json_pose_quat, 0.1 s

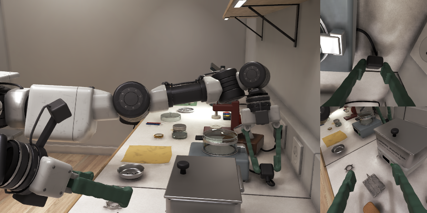R 526 4 146, 41 74 -54, 88 -48 0, 85. L 859 350 52, 14 -27 -95, 99 1 14, 35. Camera 716 -479 410, -17 96 -23, 99 17 -2
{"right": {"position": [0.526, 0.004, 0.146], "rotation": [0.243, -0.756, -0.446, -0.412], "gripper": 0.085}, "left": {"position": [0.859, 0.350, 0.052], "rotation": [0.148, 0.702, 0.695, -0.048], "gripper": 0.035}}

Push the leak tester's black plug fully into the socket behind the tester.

{"right": {"position": [0.526, 0.003, 0.147]}, "left": {"position": [0.863, 0.349, 0.070], "rotation": [0.129, 0.718, 0.684, -0.001], "gripper": 0.000}}
